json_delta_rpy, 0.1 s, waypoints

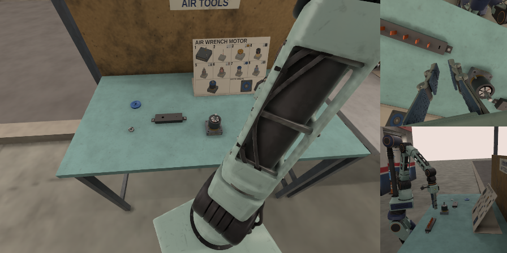R 272 -334 125, 5 1 -100, -23 97 0, 24. Camera -12 102 624, 57 -27 -78, -43 -90 0

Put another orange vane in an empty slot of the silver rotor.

{"arm": {"position": {"x": -17.4, "y": -27.4, "z": -11.1}, "rotation": {"roll": 0.0, "pitch": -0.5, "yaw": -22.7}}}
